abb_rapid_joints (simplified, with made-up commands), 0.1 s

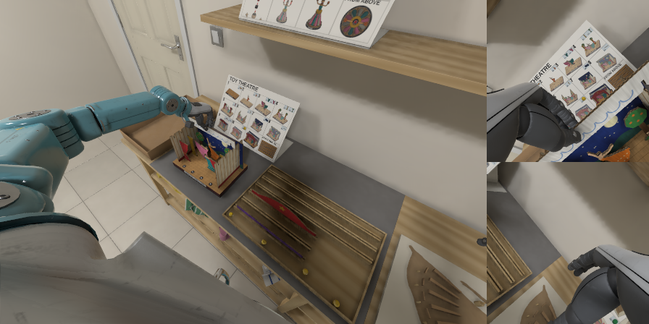R joints 10 26 15 133 31 -105 8, 395 -340 1074, 0 0 -100, 100 0 0, 96, tips 15 -12 123, 21 106 124, 4 106 125. L joints 52 63 -61 76 70 -33 3, 568 450 991, 15 2 -99, -98 15 -14, 0, tips 16 -41 125, 22 -54 126, 4 -55 125. Torso joints 426. Base. Head 28 49. Camera 102 37 1480, 58 31 -76, 47 -88 0
T_ROB_R: MoveAbsJ [10.4,26.2,14.5,133.5,30.9,-105.1,8.4], v10, fine, tool0;
T_ROB_R: g_MoveTo 96.0;
T_ROB_R: Set_thumb [15.0,-12.0,123.1];
T_ROB_R: Set_index [21.2,105.6,124.3];
T_ROB_R: Set_middle [4.1,106.3,125.3];
T_ROB_L: MoveAbsJ [52.1,62.9,-60.5,76.1,70.1,-33.3,3.4], v10, fine, tool0;
T_ROB_L: g_MoveTo 0.0;
T_ROB_L: Set_thumb [15.8,-41.2,124.6];
T_ROB_L: Set_index [22.4,-54.4,125.6];
T_ROB_L: Set_middle [4.3,-55.2,125.4];
Set_torso [426.3];
Set_base [0.0,0.0,0.0];
Set_head [28.2,49.2];

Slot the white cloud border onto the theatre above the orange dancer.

T_ROB_L: MoveAbsJ [51.1,61.6,-60.8,74.5,69.7,-31.8,2.9], v100, fine, tool0;
T_ROB_L: Set_thumb [18.2,-59.5,117.4];
T_ROB_L: Set_index [20.4,-42.4,120.5];
T_ROB_L: Set_middle [4.6,-47.8,121.8];
Set_base [-0.1,-0.1,0.0];
